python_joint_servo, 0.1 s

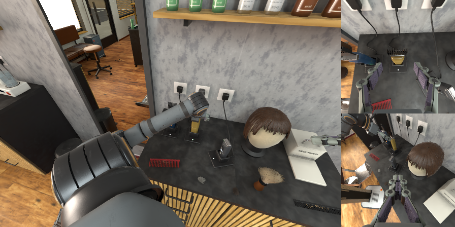R joints 74 -7 30 48 -103 112, 651 26 335, -15 74 -66, 98 3 -19, 0. L joints 5 44 116 20 -92 51, 517 426 199, 44 35 -82, 62 -79 0, 80. Torso joints 850. Camera 103 70 710, 42 60 -68, 82 -58 0
right.servo_j([1.290, -0.125, 0.523, 0.837, -1.792, 1.950])
right.gripper.move(0.000)
left.servo_j([0.082, 0.771, 2.025, 0.348, -1.608, 0.892])
left.gripper.move(0.080)
torso.move(0.850)

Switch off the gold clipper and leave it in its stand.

right.servo_j([1.292, -0.125, 0.520, 0.837, -1.791, 1.949])
left.servo_j([0.105, 0.670, 1.853, 0.261, -1.474, 0.797])
